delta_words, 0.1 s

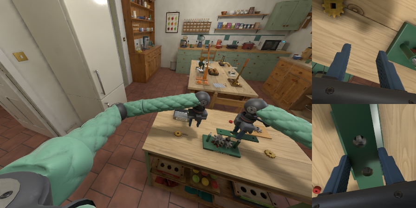R 494 533 421, 0 100 0, -28 0 -96, 44. L 256 539 504, 0 100 0, 99 0 -11, 41. Base. Camera 1499, 0 59 81, 100 0 0

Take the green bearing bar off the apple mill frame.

R right 48 up 8 near 28 tipaway 0 close 10 L right 49 near 15 tipaway 0 B500500500
